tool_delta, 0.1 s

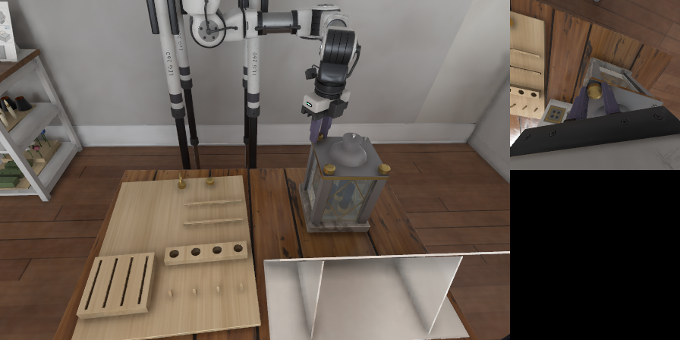R 180 422 609, 0 100 0, 83 0 56, 25. Base. Camera 646, 2 67 74, 100 -3 0

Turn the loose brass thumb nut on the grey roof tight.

R501500500500501559475 B500500500
